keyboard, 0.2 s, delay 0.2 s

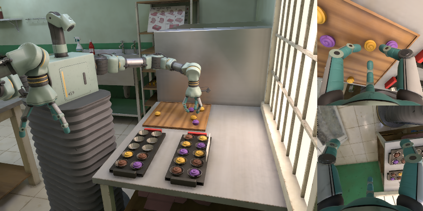R -398 344 757, 0 100 0, 81 0 59, 142, tips 0 -82 147, 71 41 147, -71 41 147. L 182 550 1351, 0 100 0, 57 0 -82, 50, tips 0 33 146, 28 -17 146, -29 -17 146. Base. Camera 623, -2 35 94, 100 5 0

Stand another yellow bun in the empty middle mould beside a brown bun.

L> f16
